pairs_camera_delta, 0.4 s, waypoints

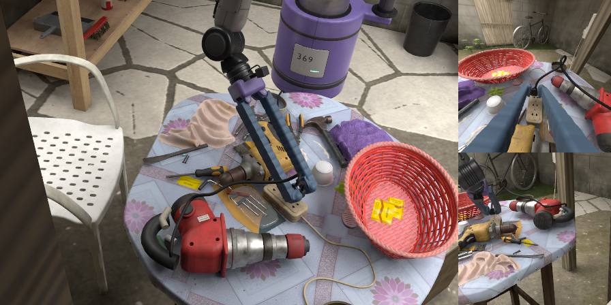R 175 91 1319, 46 89 1, -76 40 -51, 25. Camera 1047, 8 -72 -69

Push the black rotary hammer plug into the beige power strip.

position x=-3 y=+4 z=-1 rotation rx=-2.0 ry=+1.1 rz=-0.6 grip=-25
